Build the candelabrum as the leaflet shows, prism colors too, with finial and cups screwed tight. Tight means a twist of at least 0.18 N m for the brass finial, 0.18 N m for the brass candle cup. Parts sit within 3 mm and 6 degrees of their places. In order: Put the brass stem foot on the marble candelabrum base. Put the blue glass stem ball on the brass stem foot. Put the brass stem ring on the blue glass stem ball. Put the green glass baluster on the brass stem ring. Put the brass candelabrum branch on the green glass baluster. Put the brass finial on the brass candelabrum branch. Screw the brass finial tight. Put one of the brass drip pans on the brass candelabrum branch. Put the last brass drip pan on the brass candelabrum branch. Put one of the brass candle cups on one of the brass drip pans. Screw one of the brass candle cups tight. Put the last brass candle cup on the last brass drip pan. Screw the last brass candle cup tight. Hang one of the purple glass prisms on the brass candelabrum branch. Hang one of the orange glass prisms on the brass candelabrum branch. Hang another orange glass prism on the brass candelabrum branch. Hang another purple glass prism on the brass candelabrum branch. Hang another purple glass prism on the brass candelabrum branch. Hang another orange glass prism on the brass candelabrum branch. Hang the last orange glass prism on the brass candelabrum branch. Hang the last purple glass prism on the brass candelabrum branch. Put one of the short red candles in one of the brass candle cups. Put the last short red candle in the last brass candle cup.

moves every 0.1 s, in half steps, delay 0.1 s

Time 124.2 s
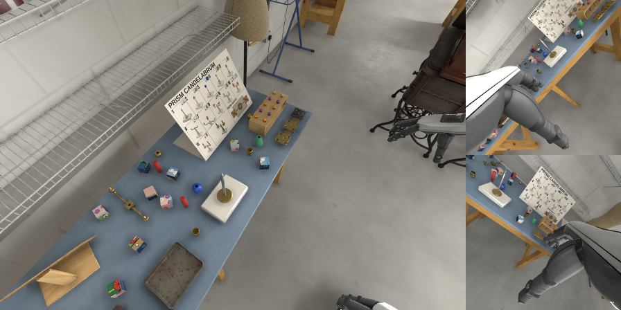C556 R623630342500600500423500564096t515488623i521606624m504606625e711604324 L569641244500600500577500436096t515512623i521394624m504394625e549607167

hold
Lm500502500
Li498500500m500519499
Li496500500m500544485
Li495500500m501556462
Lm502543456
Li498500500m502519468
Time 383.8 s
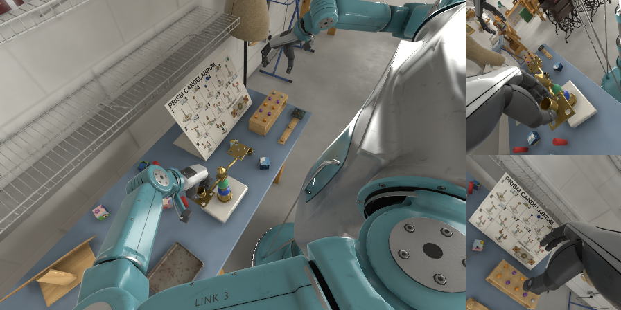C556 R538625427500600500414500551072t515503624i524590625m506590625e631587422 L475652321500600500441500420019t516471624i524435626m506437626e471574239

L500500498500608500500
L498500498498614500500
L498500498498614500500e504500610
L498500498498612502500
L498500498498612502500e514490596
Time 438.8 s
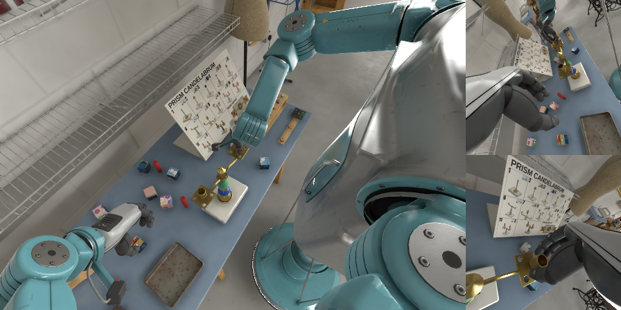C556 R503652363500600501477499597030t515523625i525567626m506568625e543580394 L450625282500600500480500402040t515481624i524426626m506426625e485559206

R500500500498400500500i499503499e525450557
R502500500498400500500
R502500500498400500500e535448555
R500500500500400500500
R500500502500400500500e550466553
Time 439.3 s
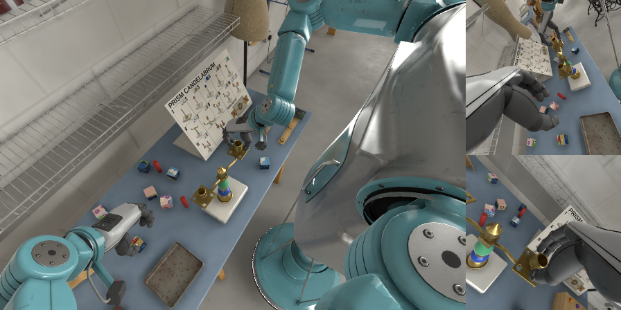C556 R503652362500600500409500541035t515522625i524572625m506572626e550568409 L450625282500600500480500402040t515481624i524426626m506426625e485559206

R500500502498400498500e554480550
R500500502498402498500e544480538
R498498502498408500500
R496498501498442502500
R493498503498478502500
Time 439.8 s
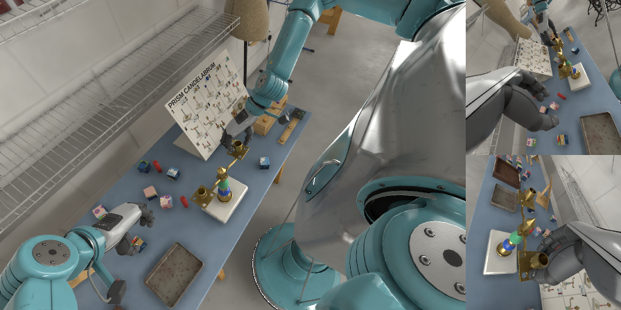C556 R504652363500600501410501457035t515522625i524572625m506572626e559559418 L450625282500600500480500402040t515481624i524426626m506426625e485559206

R498500502
hold
hold
Rt500507500i500496500m500495500
hold
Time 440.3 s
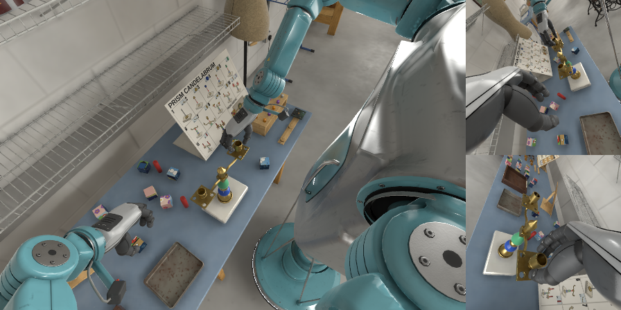C556 R503652363500600500411500454035t515522625i524572625m506572626e559557418 L450625282500600500480500402040t515481624i524426626m506426625e485559206

Ri500496500m500495500
Rt500506500i500495500m500494500
Rt500500499m500495500
Ri500495500m500494499
Rt501504499i500499500m500499499
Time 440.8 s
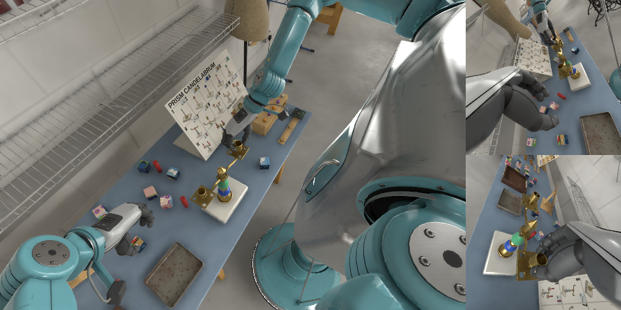C556 R503652363500600500411500454023t515527625i524566625m506564626e559557418 L450625282500600500480500402040t515481624i524426626m506426625e485559206

Rt501510499i500499500m500498499
Rt501514497i499498499m500497498
Rt501514496i499496498m500495498
R498502498500522500500t501512497
R498502498500562500500
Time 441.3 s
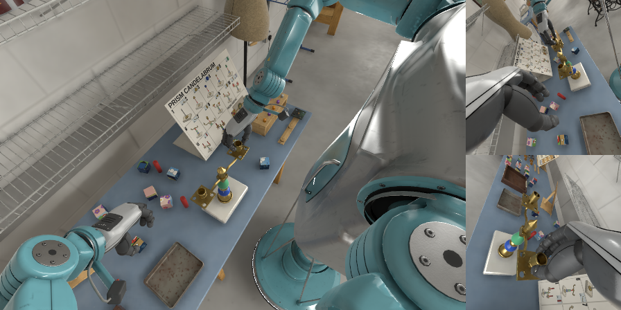C556 R503652363500600500411500455020t514529624i524565625m507564625e559557418 L450625282500600500480500402040t515481624i524426626m506426625e485559206

R500500498500592500500t502512497e511576498
R500500500500602500500t503512497
R498500500500604500500e470560462
R498500498502604500500
R498500498502604502500e456556438
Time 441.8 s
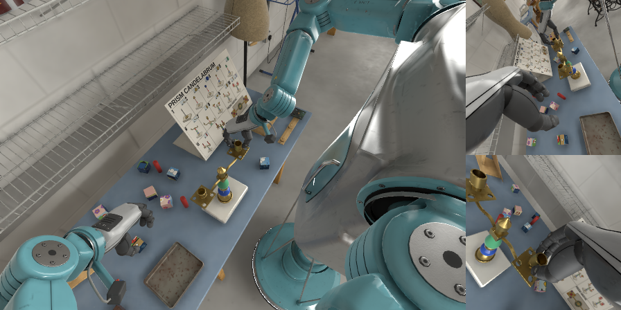C556 R503652363501600500406501535020t514529624i524565625m507564625e559573416 L450625282500600500480500402040t515481624i524426626m506426625e485559206

R498500500502606502500
R498500500502606500500e463554431
R498500500502604500500
R498500500502604500500
R498500500502604500500e471522434
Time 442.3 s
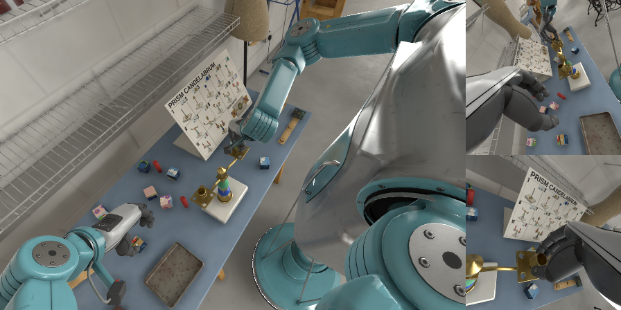C556 R503652362500600500473500596020t514529624i524565625m507564625e550587399 L450625282500600500480500402040t515481624i524426626m506426625e485559206

R500500500502604500500e461488445
R498500500502604500500e461474453
R498500500502582500500e473480467
R500500500500542500500
R500500502500512500500
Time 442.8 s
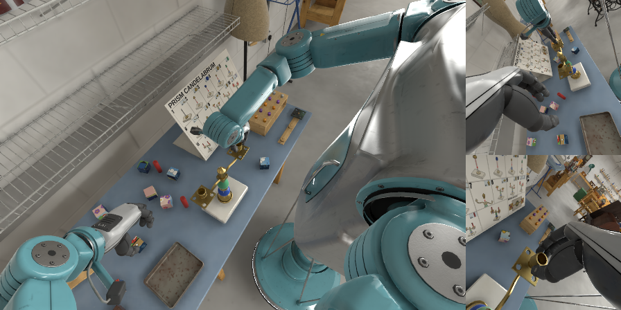C556 R503652362500600500552500586020t514530624i524565625m507564625e542587386 L450625282500600500480500402040t515481624i524426626m506426625e485559206

hold
hold
R500500502500494500500t503509498i500496500m500496499
R500500502500484500500t501503500i500499500m500499500
R500500502500452500500t500499500i500501500m500501500
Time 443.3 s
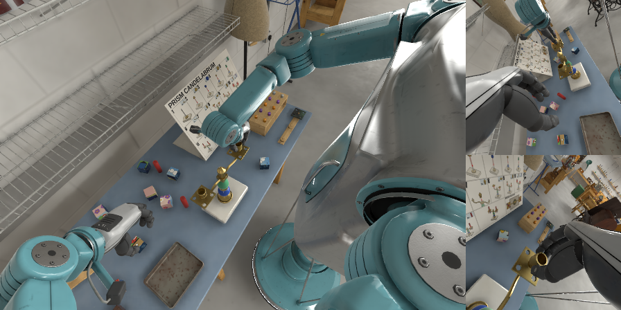C556 R503652362500600500551500586021t515529624i524566625m507564625e541587386 L450625282500600500480500402040t515481624i524426626m506426625e485559206

R498500502500420500500t499499500
R500500502500402500500t499498500i500502500m500502500e507464544
R500500500500400500500t499498500i500503500m500502500
R500500500500400500500t500494500i500506500m500507500e514454551
R502500500500400500500t500494499m500506500
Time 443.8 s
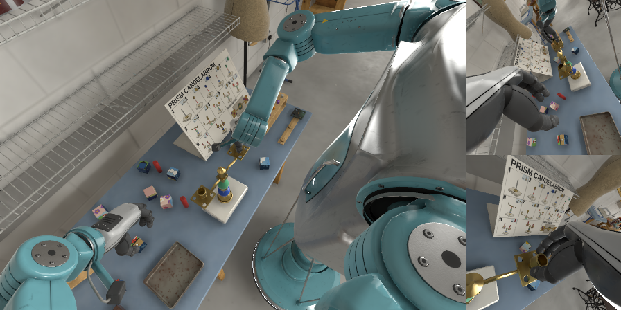C556 R503652362500600500477500597027t514526625i524568625m507567626e543580394 L450625282500600500480500402040t515481624i524426626m506426625e485559206

R502500500498400500500t501496499i500502500
R500500500498400498500m500501500e544472564
R500500500500400500500
R500500500500400500500e543456556
R500500500498400500500
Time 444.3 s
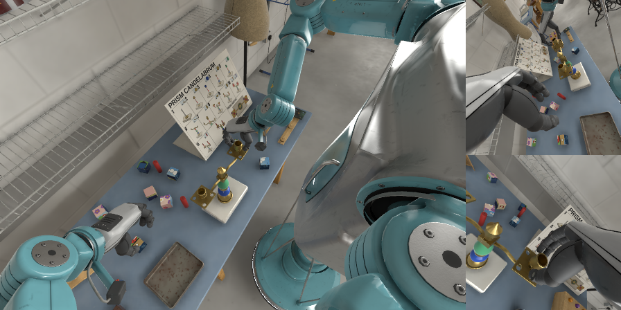C556 R503652362500600501409500541035t515522624i524571625m507572626e551571410 L450625282500600500480500402040t515481624i524426626m506426625e485559206

R500500502498400500500e545462544
R500500502498400500500e541472535
R498500502498408500500t500500501
R495498503498442500500
R494498501498478500500
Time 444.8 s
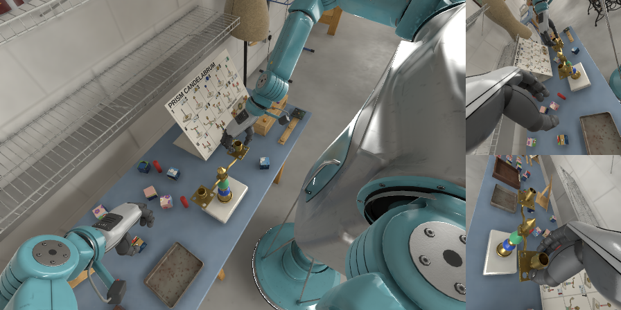C556 R504652363500600501410500457036t515521624i524571625m507572626e560560419 L450625282500600500480500402040t515481624i524426626m506426625e485559206

hold
R500500502
hold
Rt500506500i500496501m500494500
hold
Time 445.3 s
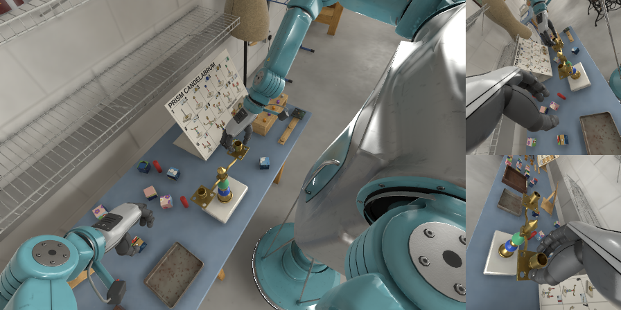C556 R503652363500600500411500454035t515522625i524571625m507572626e559557418 L450625282500600500480500402040t515481624i524426626m506426625e485559206

Rt500506500i500495500m500494500
Rt500506500i500493500m500494500
Rt500505500i500493500m500494500
Rt500500499i500497500m500499500
Rt500505498m500498498
